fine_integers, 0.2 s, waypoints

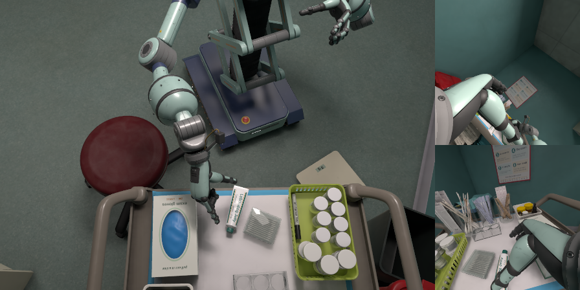R 764 -438 912, 47 48 -74, 70 -72 -3, 72, tips 15 -12 123, 15 106 124, 6 43 74, -10 40 66. L 443 -36 1087, 20 -98 5, -96 -21 -20, 96, tips 15 12 123, 21 -106 124, 4 -106 125, -13 -107 122. Camera 936 -530 1776, -35 14 -93, 37 93 0
76435,-43845,91183,-24908,-9924,-9485,7174,1512,-1227,12300,1548,10552,12379,594,4343,7402,-1018,4002,6610,44310,-3600,108708,12351,-12333,15365,9600,1500,1195,12310,2112,-10563,12425,396,-10616,12531,-1257,-10691,12154

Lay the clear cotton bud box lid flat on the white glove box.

78207,-42841,88736,-25425,-10065,-9384,7161,1492,-1201,12307,1568,10563,12422,594,4342,7392,-1017,4002,6600,44265,-3626,108725,12342,-12342,15376,9600,1500,1195,12310,2112,-10563,12425,396,-10616,12531,-1257,-10692,12153
